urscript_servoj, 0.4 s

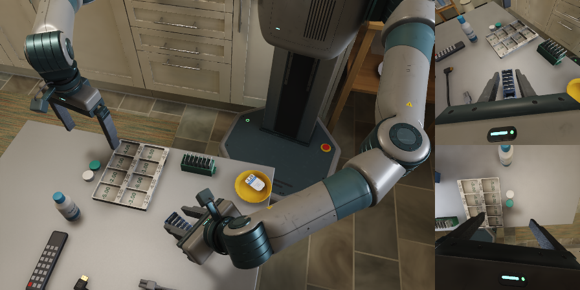R joints 94 51 -86 90 93 -97 39, 647 -372 116, 0 0 -100, 0 -100 0, 128. L joints 83 11 -85 50 -55 71 -74, 735 -79 56, -18 -69 -70, -97 25 0, 46. Torso joints 594. Camera 983 144 797, -52 -25 -81, -43 90 -1
servoj([1.6474, 0.8984, -1.5023, 1.5713, 1.6173, -1.6973, 0.6769]) # right
rq_move(0) # right
servoj([1.4445, 0.1845, -1.4872, 0.8668, -0.9558, 1.2435, -1.2909]) # left
rq_move(163) # left
set_torso([0.594])

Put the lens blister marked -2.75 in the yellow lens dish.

servoj([1.4446, 0.1818, -1.4873, 0.8626, -0.9556, 1.2456, -1.2913]) # left
rq_move(203) # left
